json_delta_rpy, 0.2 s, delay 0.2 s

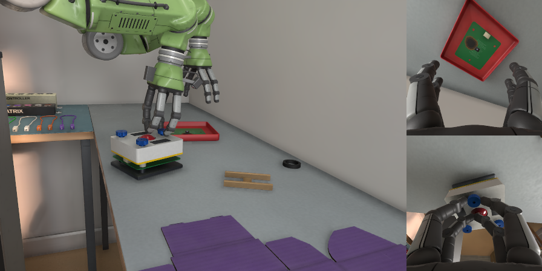R 360 131 91, -15 -15 -98, 70 -71 0, 20, tips 19 -18 146, 18 18 146, -18 5 147, -18 -7 146. L 367 453 127, 0 0 -100, -85 53 0, 126, tips 18 73 147, 18 -73 147, -18 -73 147, -18 73 147. Base. Camera 632 -545 270, -22 94 -26, 97 24 4

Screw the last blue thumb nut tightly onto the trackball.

{"right": {"position": {"x": -0.1, "y": 7.5, "z": -0.1}, "rotation": {"roll": -0.1, "pitch": 0.0, "yaw": -25.2}, "grip": 0.04, "thumb": {"thumb_x": 0.0, "thumb_y": 1.4, "thumb_z": 0.0}, "ring": {"ring_x": 0.0, "ring_y": 1.4, "ring_z": -0.1}}}
